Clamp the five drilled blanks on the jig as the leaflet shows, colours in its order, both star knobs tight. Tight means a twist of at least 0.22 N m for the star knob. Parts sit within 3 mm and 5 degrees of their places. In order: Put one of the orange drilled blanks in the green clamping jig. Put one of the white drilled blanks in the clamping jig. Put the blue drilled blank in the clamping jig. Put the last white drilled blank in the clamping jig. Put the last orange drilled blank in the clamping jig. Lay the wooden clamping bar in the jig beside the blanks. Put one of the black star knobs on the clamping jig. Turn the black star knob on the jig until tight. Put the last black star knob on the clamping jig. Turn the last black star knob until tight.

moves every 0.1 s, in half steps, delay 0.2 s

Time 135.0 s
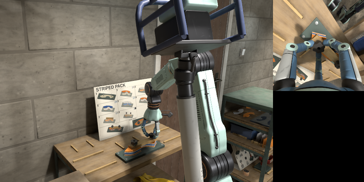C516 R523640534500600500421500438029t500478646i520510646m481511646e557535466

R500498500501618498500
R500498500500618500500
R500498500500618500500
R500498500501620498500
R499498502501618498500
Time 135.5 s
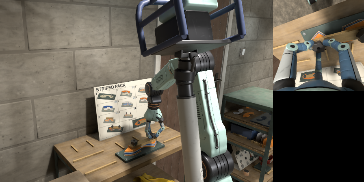C516 R523640534500600500410500544029t500478646i520510646m481511646e557535466

R499498502501618498500
R499498502500618500500
R499498502500620500500
R500498500501618498500
R500498500501616498500
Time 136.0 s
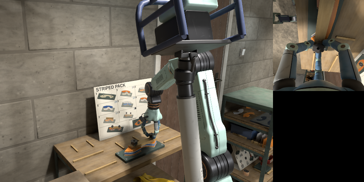C516 R523640534500600500490500599029t500478646i520510646m480511646e557535466

R502498501501618498500
R502498501501620498500
R500498500503620499500i473488484m525486485
R502498501502618501500
R502498501500618500500
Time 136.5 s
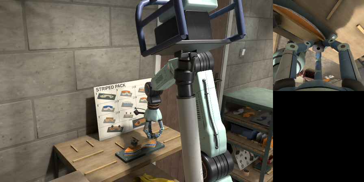C516 R523640534500600500585500553028t500478646i520510646m480511646e557535466

R500498500500618500500
R500498500501618498500
R500498500501616498500
R500498500500602500500
R500498500500584500500
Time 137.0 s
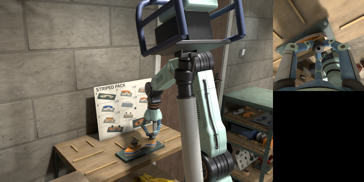C516 R523640534500600500585500448028t500478646i519511646m480511646e557535466

R500498500500550500500
R500498500500518500500
hold
hold
hold
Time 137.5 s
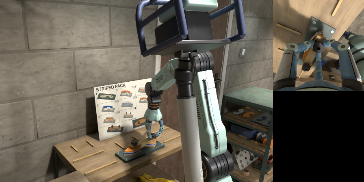C516 R523640534500600500558500419028t500478646i519511646m480511646e557535466

hold
hold
R500496500m526487485
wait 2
R500496500500498500500t500510496i486493494m514493494
R500496500500492500500t500499500i500499500m500499500
R500496500500472500500t500498500i502501500m498501500
R500498500500448500500t500496500i503502500m497502500
R500500500500418500500
R501500498500394500500
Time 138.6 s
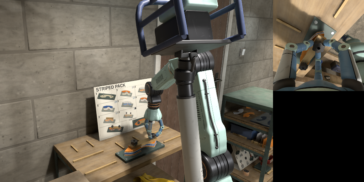C516 R523639534500600500574500433034t500476646i521512646m477512647e557535466

R501500498499384502500
R500500500499382502500t500499500i502500500
R500500500500382500500i502501500m499501500
R500500500500380500500t500498501
R500500500499382502500
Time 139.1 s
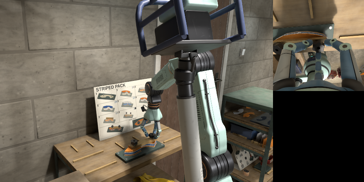C516 R523639534500600500595500532038t500473646i524513646m476513647e557535465

R500502500497382501500
R500500500500382500500
R500500500500382500500
R500500500499382502500
R500500500499382502500
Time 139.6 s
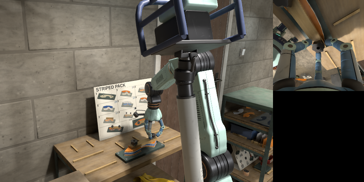C516 R523639534500600500502500600041t500472647i524514646m475514647e557535465

R500500500500382500500
R500500500500382500500
R500500500498382499500
R500500500498384499500
R500500500499382502500
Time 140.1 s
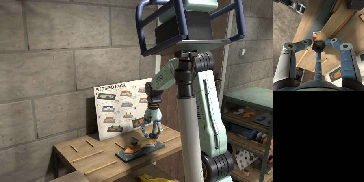C516 R523639534500600500417500556041t500472647i524514646m475514647e557535465

R500500500499380502500
R500500500500382500500
R500500500500382500500
R500500500499384502500
R500500500499384502500
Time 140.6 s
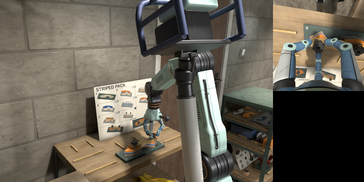C516 R523639534500600500414500449041t500472647i524514646m475514647e557535466

R500500500500384500500
R500500500500384500500
R500500500500396500500
R500500500500416500500
R500500500500450500500
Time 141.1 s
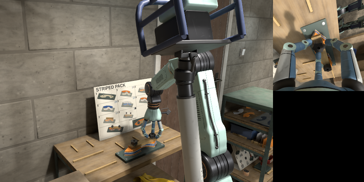C516 R523640534500600500502500400041t500472647i524514646m475514647e557535466

R500500500500484500500
hold
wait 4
R500502500
hold
hold
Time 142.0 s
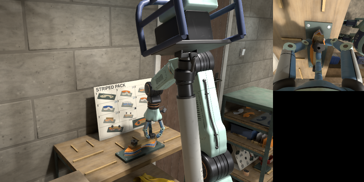C516 R523640534500600500525500403041t500472647i524514646m475514647e557535466

hold
Rt500506500i496498500m505498500
R500500500500502500500
R500500500500504500500t500506500i496498500
R500500500500508500500i496497500m504497500
R500500500500526500500i500499500m501499500
